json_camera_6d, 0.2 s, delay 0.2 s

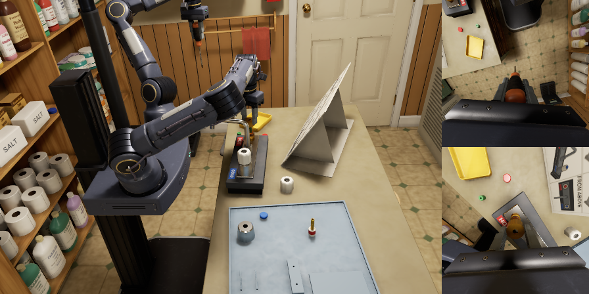R 110 -105 1387, 10 82 56, 76 30 -57, 38. L -100 -482 1572, 10 82 56, -90 -17 40, 29. Base. Camera 867, -10 -82 -57
{"right": {"position": [0.110, -0.105, 1.387], "rotation": [0.640, -0.484, 0.596, 0.762, 0.299, -0.574], "gripper": 0.038}, "left": {"position": [-0.100, -0.482, 1.572], "rotation": [-0.425, 0.544, -0.723, -0.900, -0.166, 0.404], "gripper": 0.029}, "base": [0.000, 0.000, 0.000]}

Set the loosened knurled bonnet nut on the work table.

{"right": {"position": [0.122, -0.133, 1.335], "rotation": [0.893, -0.321, 0.316, 0.440, 0.471, -0.765], "gripper": 0.028}, "left": {"position": [-0.100, -0.482, 1.572], "rotation": [-0.425, 0.544, -0.723, -0.900, -0.166, 0.404], "gripper": 0.000}, "base": [0.000, 0.000, 0.000]}
